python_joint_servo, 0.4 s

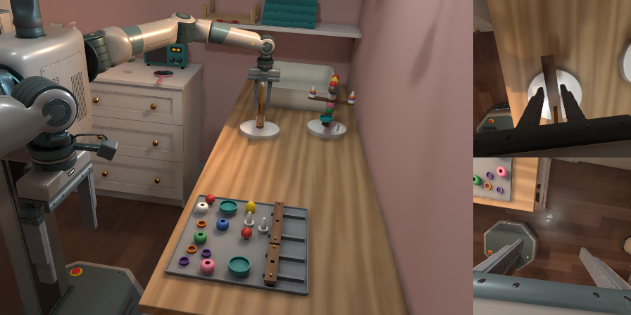R joints 101 86 -80 140 -74 102 -124, 343 -409 227, 0 0 -100, 0 -100 0, 128. L joints 102 70 -114 64 -81 81 -94, 571 710 100, 0 0 -100, 100 7 0, 37. Torso joints 632. Base. Camera 685 -894 698, -11 88 -47, 99 16 5
right.servo_j([1.763, 1.493, -1.405, 2.445, -1.283, 1.786, -2.157])
right.gripper.move(0.128)
left.servo_j([1.777, 1.225, -1.982, 1.114, -1.407, 1.406, -1.641])
left.gripper.move(0.037)
torso.move(0.632)
base.move(0.000, 0.000, 0.000)

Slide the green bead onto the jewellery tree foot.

left.servo_j([1.925, 1.310, -1.925, 1.192, -1.437, 1.597, -1.629])
left.gripper.move(0.046)
